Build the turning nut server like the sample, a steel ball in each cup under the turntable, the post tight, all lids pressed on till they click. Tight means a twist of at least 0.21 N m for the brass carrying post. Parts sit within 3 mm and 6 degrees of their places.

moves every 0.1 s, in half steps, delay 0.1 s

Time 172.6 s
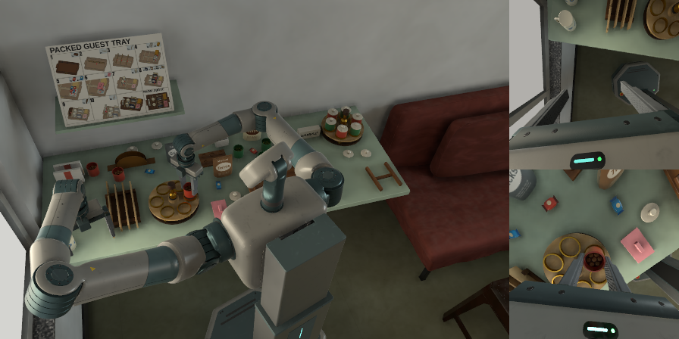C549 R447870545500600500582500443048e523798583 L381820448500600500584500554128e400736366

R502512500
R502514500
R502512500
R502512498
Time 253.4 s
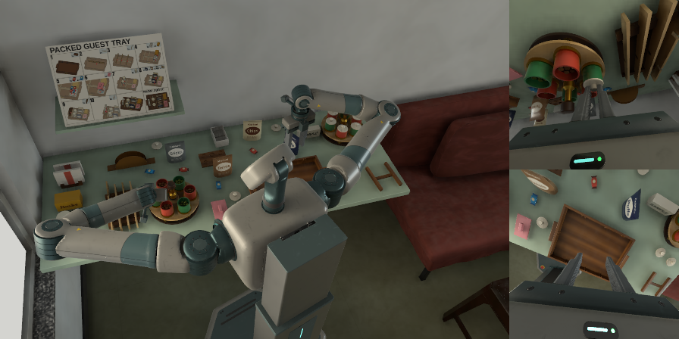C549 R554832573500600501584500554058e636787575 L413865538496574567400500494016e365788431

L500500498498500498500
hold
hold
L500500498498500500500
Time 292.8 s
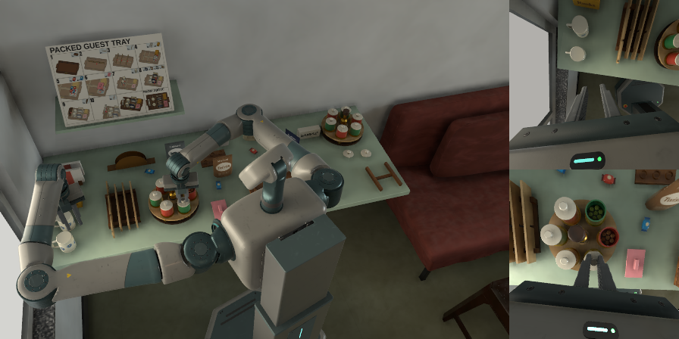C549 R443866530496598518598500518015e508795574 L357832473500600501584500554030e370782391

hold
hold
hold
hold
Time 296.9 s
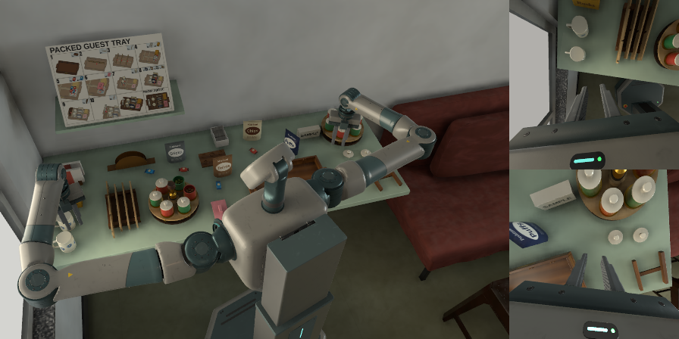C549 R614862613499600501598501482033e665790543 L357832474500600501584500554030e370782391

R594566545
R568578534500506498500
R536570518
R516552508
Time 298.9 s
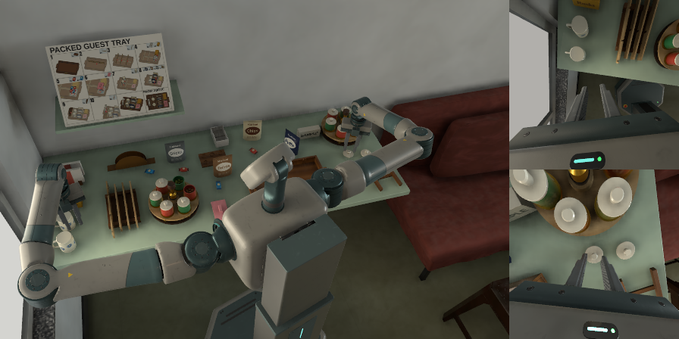C549 R627881620500600500598500478033e664792545 L357832474500600500584500554030e370782391

R498530500
R500518498
hold
hold
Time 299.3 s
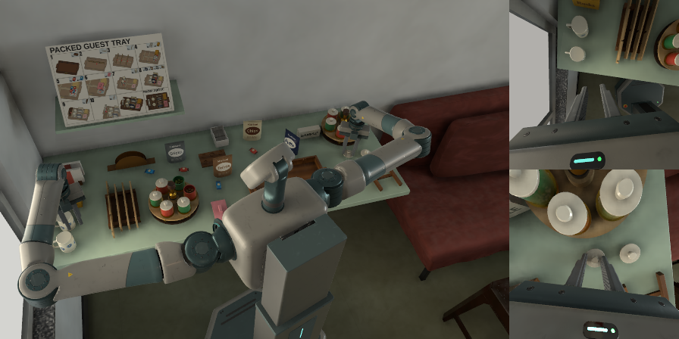C549 R627886620500600500598500478033e663793547 L357832474500600500584500554030e370782391

hold
R500498498500500500474
hold
hold
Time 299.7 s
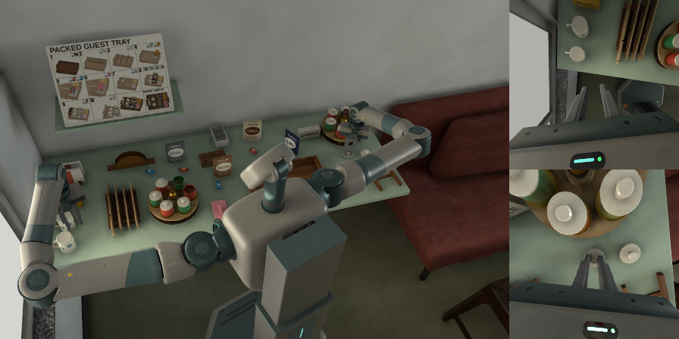C549 R627887620500600500598500478016e663793547 L357832474500600500584500554030e370782391

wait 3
R500476498
R494452496
R472422490
R448406480
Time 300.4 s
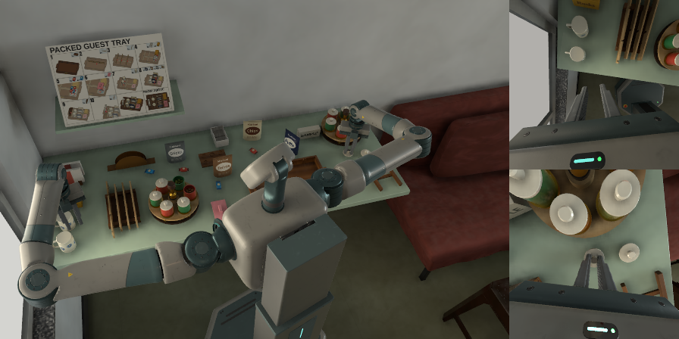C549 R626884620500600500598500478015e663792546 L357832474500600500584500554030e370782391

R420404470
R400412465
R384430459
R376442457
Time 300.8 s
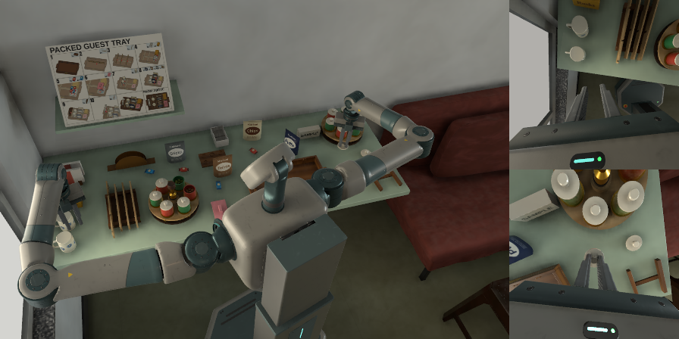C549 R615869616500600501598500478015e663791546 L357832474500600500584500554030e370782391

R372454455
R370460455
R368466453
R366470453e440496568 Le500500504
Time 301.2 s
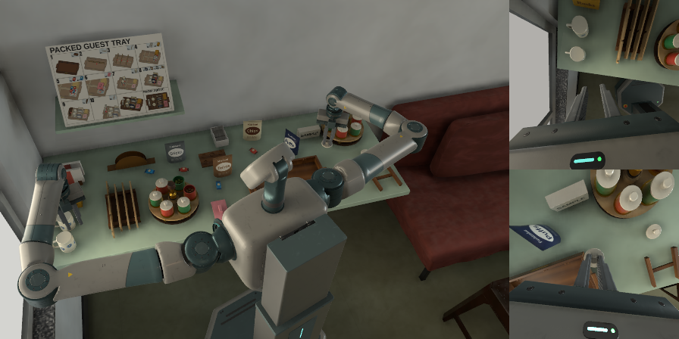C549 R594860609501600501598500478015e658791554 L357832474500600500584500554030e370782391

R366474453e432494572
R366476453e424490574
R366480453e414492576
R366484453
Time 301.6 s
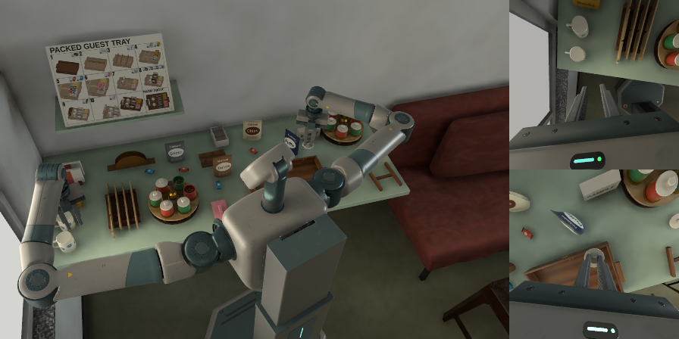C549 R568855601501600500598499478015e644790569 L357832474500600500584500554030e370782391

R366486455
R366486453
R366488453
R366490453e374492565
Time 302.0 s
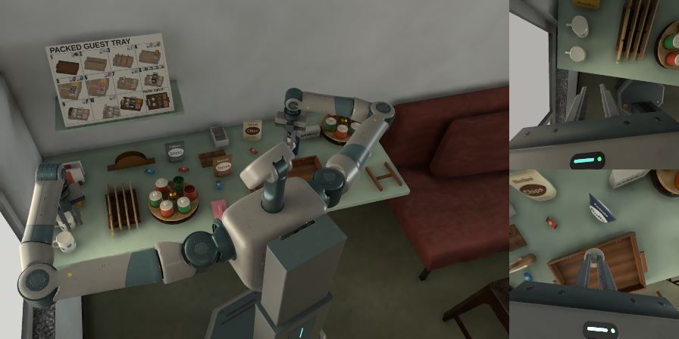C549 R548853595501600500598499478015e631790578 L357832474500600500584500554030e370782391

R366492453e368490559
R366492453e368486551
R366494453 Le498500504
R366494453e360494537
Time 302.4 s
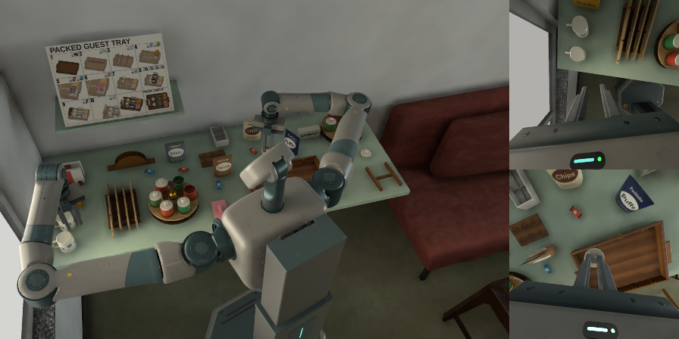C549 R525852587501600500598499478015e609788589 L357832474500600500584500554030e370782391

R364492453
R366498453
R366498455
R366498455
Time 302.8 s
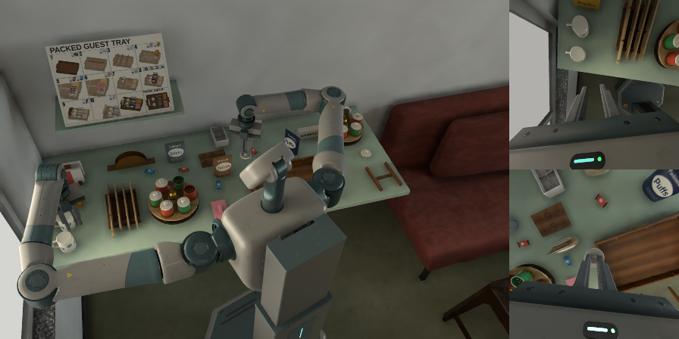C549 R499851579501600500598499478015e579787595 L357832473500600500584500554030e370782391

R366498453
R366498453e362492487
R368498453e364492479
R368498455
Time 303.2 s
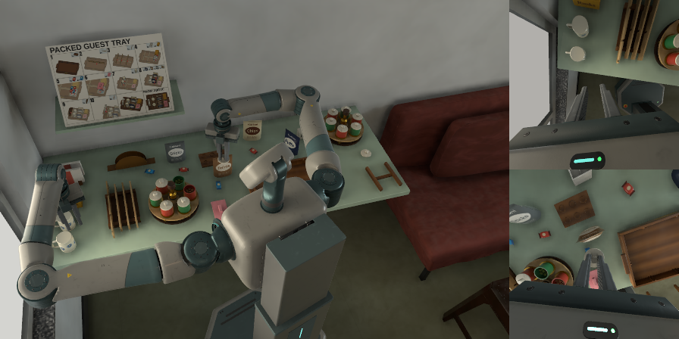C549 R479851573501600500598499478015e560787595 L357832473500600500584500554030e370782391

R368498455
R366498455
R368502455
R374508457
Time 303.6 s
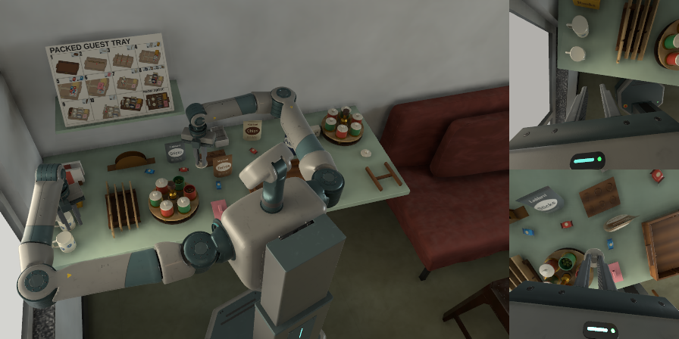C549 R456851565501600499598499478015e537786589 L357832473500600500584500554030e370782391

R400522467
R430536476
R464538488502500504500
R486532496
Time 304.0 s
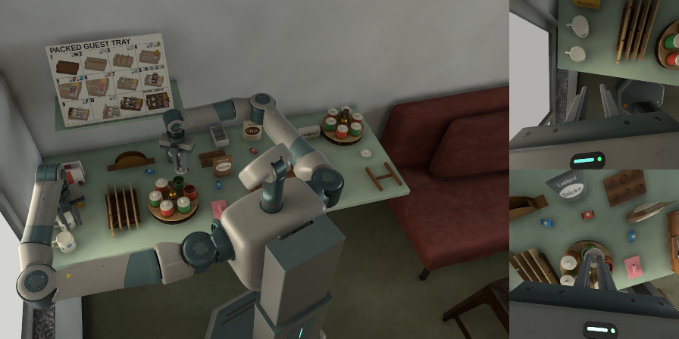C549 R437854559501600500598499478015e519788581 L356832473500600501584500554030e370782391

R498522500
R502518500
R504518500
R502516500
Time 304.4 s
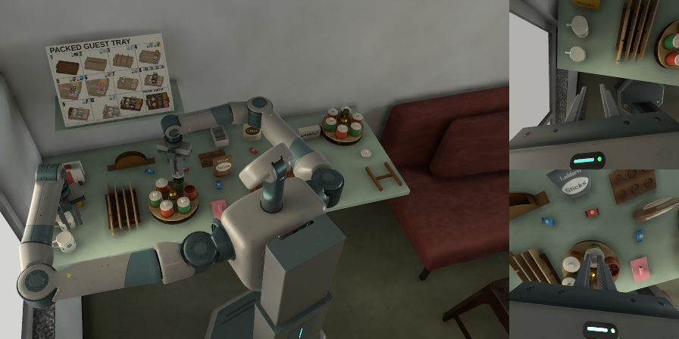C549 R435860559500600500598500478015e517791580 L357832474500600501584500554030e370782391

R502512500
R502508500
hold
hold
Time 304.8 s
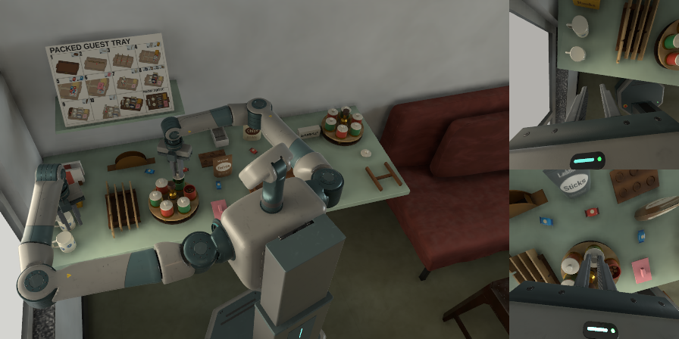C549 R435862559500600500598500478015e517793580 L357832473500600501584500554030e370782391

hold
hold
hold
R504496500
R506496500
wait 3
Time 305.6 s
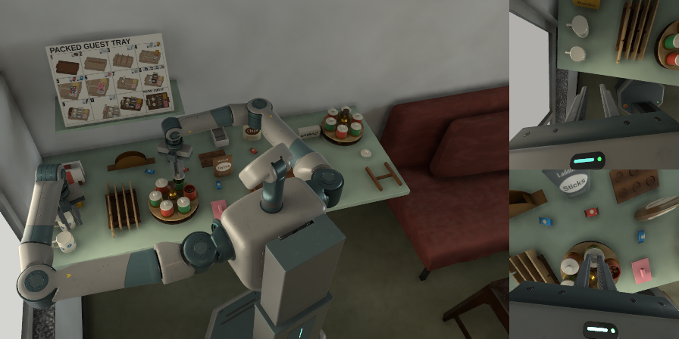C549 R435862559500600500598500478015e518793580 L357832473500600501584500554030e370782391

hold
R502502496
R502506494
R502508490
R502508488
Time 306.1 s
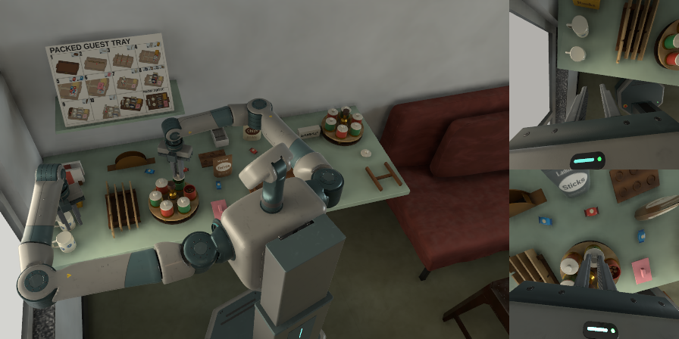C549 R435863558500600500598500478015e517793580 L357832473500600501584500554030e370782391

R502508488
R502510492
R502512496
R502512498
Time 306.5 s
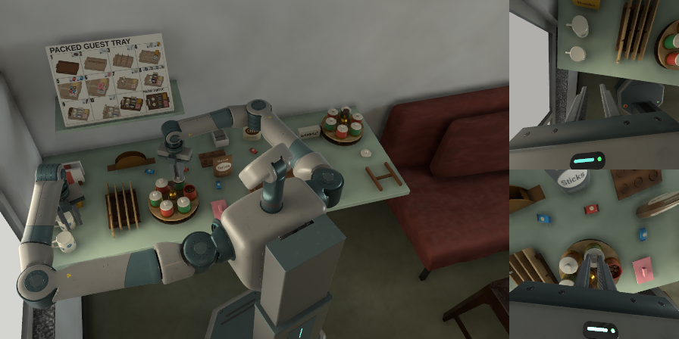C549 R435865557500600500598500478015e517794580 L357832473500600501584500554030e370782391

R502512498
R502512500
R502514500
R504514500
